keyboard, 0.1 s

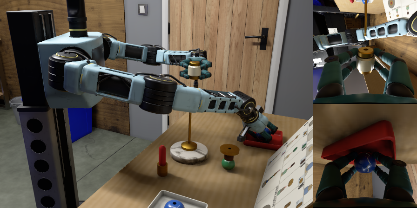R 392 465 930, 56 70 43, -61 0 79, 32, tips 19 -23 130, 19 25 130, -19 26 130, -19 -24 131. L 127 228 932, -22 0 -98, 98 0 -22, 30, tips 19 25 130, 19 -21 130, -19 -26 130, -19 27 130. Base. Camera 495, 0 35 94, 100 1 0

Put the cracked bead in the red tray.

R> z6 thumb 0 -2 0 index 0 3 0 middle 0 3 0 ring 0 -2 0 L> x15
